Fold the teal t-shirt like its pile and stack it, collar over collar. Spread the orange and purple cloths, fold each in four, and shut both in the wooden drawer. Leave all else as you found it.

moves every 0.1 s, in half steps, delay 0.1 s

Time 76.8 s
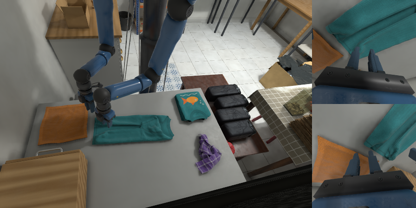C554 R420712378504597474584483449027e433668471 L448708354498600491587497451027e508663413

R516510488497472508500 L474512477503474501500
R516510486497472508500 L474514477505472502500
R516510486497472508500 L476514476505472502500
R514510487497472508500 L476514476503474501500
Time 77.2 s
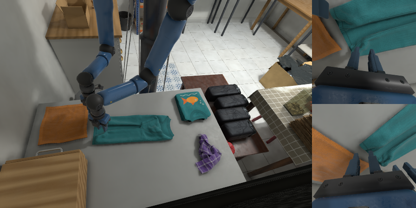C554 R423714375503596473594488469027e433668470 L442711348499600494596499471027e501659407

R512512488498472510500 L475514479503474501500
R512510488498472510500 L475516479504474500500
R510510489497472508500 L475516479504474500500
R508510489499472507500 L475516479503472501500
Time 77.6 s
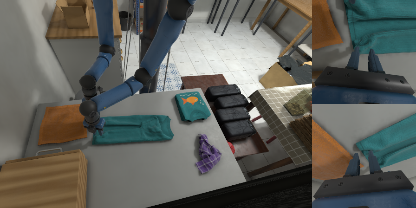C554 R426717372503596472599494490027e433667468 L436715343500600497600500491027e495654401

R507508488497472508500 L475518479503472501500
R506508489497474508500 L475518481504476500500
R502506495498484505500 L486510489503486501500
hold
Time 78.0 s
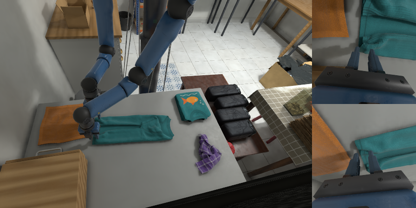C554 R427719370503596471599500511027e433667467 L431719339500600500600500510027e488647394

hold
hold
hold
hold
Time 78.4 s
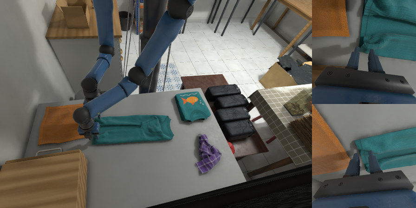C554 R427719370503596471599501511027e434667467 L431719339500600500599500511027e488647393

R499514498 L500516500
R499526498500500500503 L504530503500500500503
R500528500 L504530503
R500524500 L503526501
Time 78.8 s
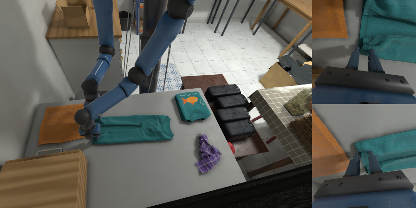C554 R427723370503596471599501511027e433667467 L432723339500600500599500511027e488646393

R500520500 L503522501
R500516500 L503518501
R502514499 L501516502
R502514499 L500514500
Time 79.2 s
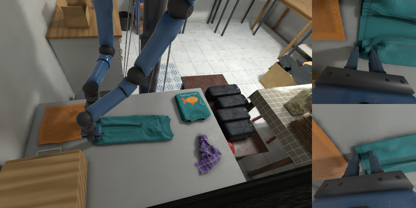C554 R427727370503596471599501511030e433667466 L432728339500600500599500511030e487645392

R501510502 L500510500
R501508502 L500506500
L500504500
hold
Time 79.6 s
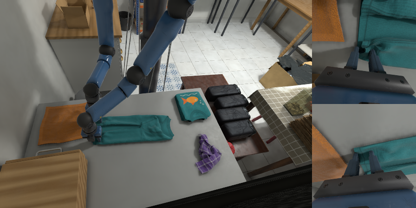C554 R427729370503595470599501511030e433667466 L432730339500600500599500511030e486644391

hold
R500504500502500499495 L500504500500500500495
hold
L500502500500500500495
hold
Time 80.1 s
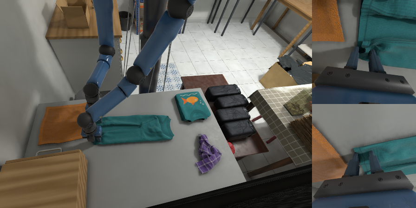C554 R427729370503596471599500511030e433667466 L432730339500600500599500511030e486644391

hold
L500504500500500500497
hold
hold
L501502502500500500509
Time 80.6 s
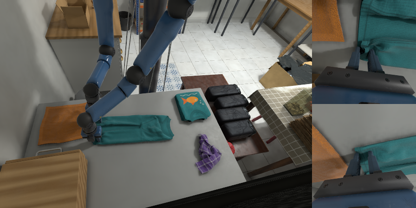C554 R427729370503596471599500511025e433667466 L432730339500600500599500511025e486644391

hold
R501504502500500500495 L500504500500500500497
R503504501 L503504501
R505504502500500500490 L505502502500500500490
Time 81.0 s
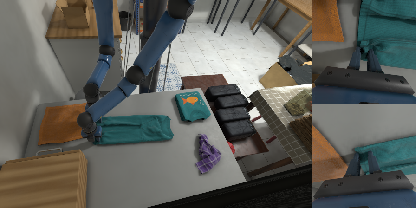C554 R427729370503596471599500511025e433667466 L432730339500600500599500511024e486644391

R505504502 L507502501
R505504502500500500492 L506504499501500502493
R505504502502500499493 L507504501500500500493
R507504501 L507504501
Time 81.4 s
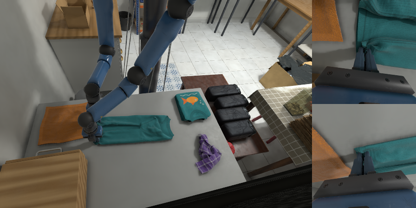C554 R429729370503595470599501511008e434667467 L433730339500600500599500511006e487645392

R509504500500500500495 L510504502
R509502500 L512504501
L509504500
R503504501
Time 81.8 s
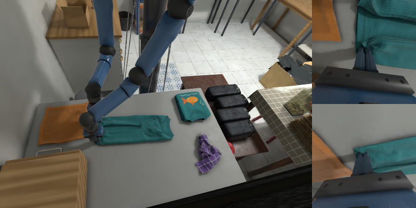C554 R430729370503596470599501511002e434667467 L434730339500600499599500511006e489647393

hold
hold
R501502502502500499512 L503502501502500499508
R501500502502500499528 L503500501502500499524
R496500500 L500502500
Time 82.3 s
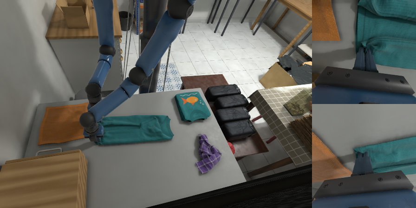C554 R430729370503596471599500511002e434667467 L435730339500600500599500511006e489647393

R491500500 L494502501
R487500500 L487500500
R486500498499500498505 L486498498500498500518
R488492499499500494500 L488492499499500494500
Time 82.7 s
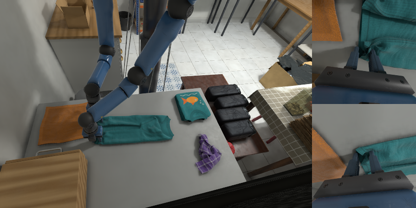C554 R428729370503596471599500511035e434667466 L433730339500600500599500511035e487646392

R493484499501498488505 L494486501500500487505
R497484499502498486500 L496484500501500484500
R497488499502498486500 L498488501502500486500
R499494498500498491500 L498494501500500491500
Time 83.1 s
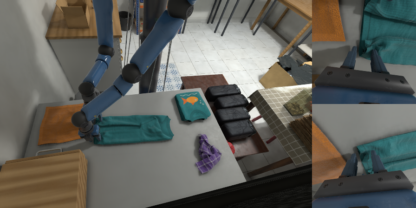C554 R427726370512595472599491512040e432667465 L431727339510600501599490511040e481639389

R500500500 L500502500
R501506502 L502506499500500500500
R502512499 L503508501
R502516499 L500510500
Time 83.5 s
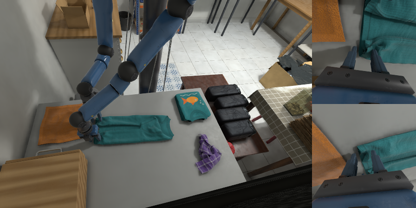C554 R427727370515595472598488513040e432667465 L432728339512599501599488511040e478634387

R500518500 L500510500e477460480
R499512503 L500506500e485472487
R500504500 Le496490495
hold
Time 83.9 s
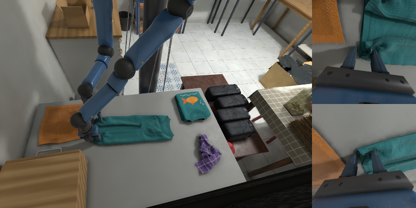C554 R427729370515595472598489513039e432667464 L432730339512599501599488511040e474628384

hold
hold
hold
Le507514506
Le514530511
